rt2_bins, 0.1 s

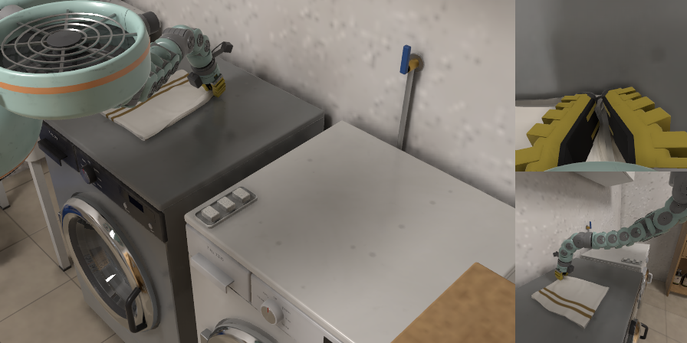R 757 169 21, 39 9 -92, 7 -100 -7, 2. Camera -248 -1064 958, 54 57 -62, 72 -69 -1

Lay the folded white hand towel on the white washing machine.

0 131 118 130 132 128 120 248
